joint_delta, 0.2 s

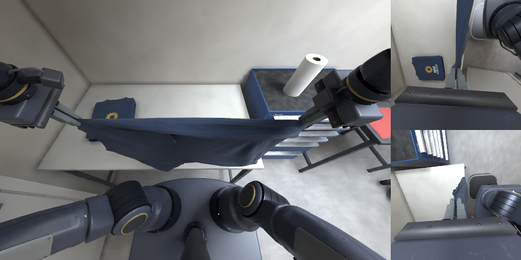R joints 26 -28 19 98 -9 95 -102, 253 -299 1306, 19 0 -98, -98 0 -19, 4. L joints -47 -29 -19 96 -33 108 -73, 253 328 1305, 19 0 -98, -98 0 -19, 4. Torso joints 587. Base. Head 0 57. Camera 40 1 1587, 54 0 -84, 0 -100 0

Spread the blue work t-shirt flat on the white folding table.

R495489490532499480498496 L504484498532496483504496
